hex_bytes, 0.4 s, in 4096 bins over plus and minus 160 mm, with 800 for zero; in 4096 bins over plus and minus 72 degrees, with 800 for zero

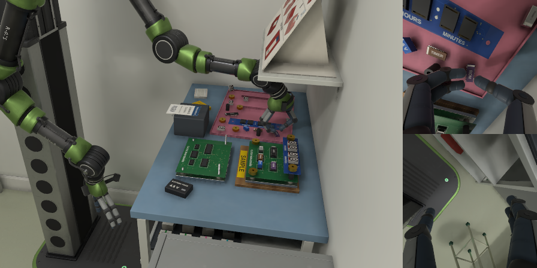R -307 901 973, 23 96 -17, 60 -28 -75, 126, tips 0 -75 146, 12 74 147, -12 74 147. L 279 681 1178, 0 100 0, 99 0 12, 13, tips 0 16 129, 12 -15 130, -12 -15 130. Base. Camera 1503, 1 51 86, 100 -2 0

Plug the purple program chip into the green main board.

800800800800800800000800800800800800800800800800800800841800800800E3B800800800800800800800800800800800800
